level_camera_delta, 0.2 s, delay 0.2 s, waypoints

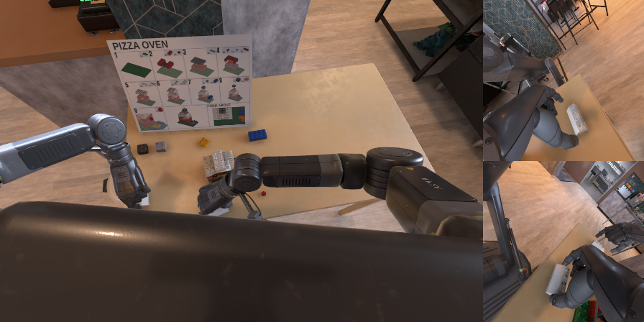R -79 670 125, 0 100 0, -94 0 -35, 40, tips 15 6 125, 17 78 125, 6 44 71, -10 40 63, -21 39 57. L -317 640 170, 0 100 0, -23 0 97, 51, tips 15 -2 125, 15 -92 126, 6 -43 74, -10 -40 66, -21 -39 59. Base. Head 5 66. Camera 693, 0 92 40, 100 0 0

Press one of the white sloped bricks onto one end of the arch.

R500477501500499499484t505540492i503462488m500500495r500500495l500501496 L500500500500499500499t500500500i500500500m500500500r500500500l499499499 B500501499
